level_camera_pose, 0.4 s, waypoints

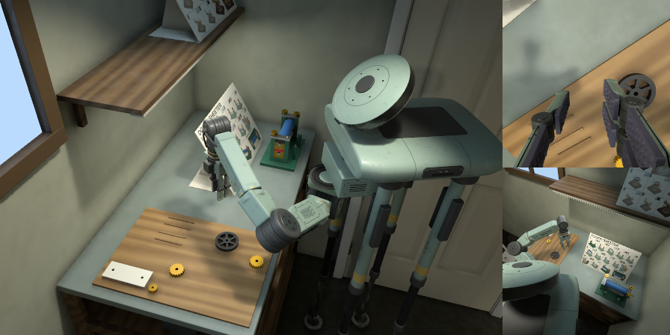R -82 924 1075, 1 100 0, 64 0 -77, 36. Base. Camera 1082, 2 61 79, 100 -3 0
R480731519501600500564500423036 B500500500

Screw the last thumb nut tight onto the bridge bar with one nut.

R468735499500600500591500459036
